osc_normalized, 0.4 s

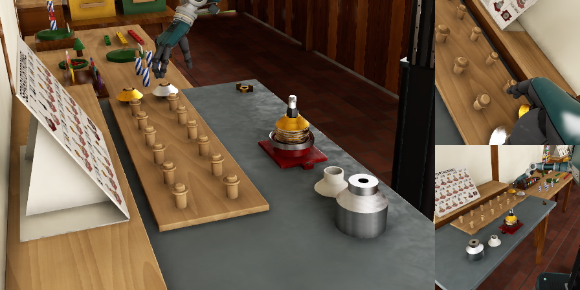R 386 -556 117, 3 2 -100, 100 -1 3, 96, tips 15 -12 123, 24 105 124, 6 106 125, -10 41 66, -22 39 59. Base. Camera 1467 656 615, -65 -63 -42, -68 73 -4

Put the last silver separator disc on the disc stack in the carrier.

[-0.032, -0.305, -0.207, -0.021, 0.000, 0.001, -1.00, 0.000, 0.000, 0.000, 0.000, 0.000, 0.000, 0.000, 0.000, 0.000, 0.000, 0.000, 0.000, 0.000, 0.000, 0.000, 0.000, 0.000, 0.000]
